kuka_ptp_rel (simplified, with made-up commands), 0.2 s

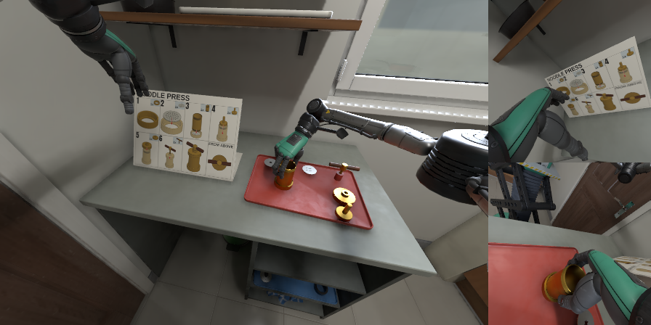R joints 98 47 -96 61 -50 90 79, 546 -267 68, 1 1 -100, -39 92 1, 47, tips 14 14 124, 25 77 125, 5 76 124, -10 43 56, -22 42 51. L joints 104 35 -60 90 63 -98 46, 587 139 319, 0 0 -100, -100 0 0, 96, tips 15 12 123, 21 -106 124, 4 -106 125, -13 -107 122, -28 -104 102. Torso joints 210. Base. Camera 159 -18 450, 76 -18 -63, -21 -98 4

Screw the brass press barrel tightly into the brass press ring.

R: PTP_REL {A1 -0.21, A2 4.22, A3 0.18, A4 5.64, A5 0.00, A6 -7.20, A7 9.05}
R: GRIP(32.4)
L: PTP_REL {A1 0.01, A2 -0.08, A3 -0.03, A4 -0.12, A5 -0.03, A6 0.03, A7 -0.04}
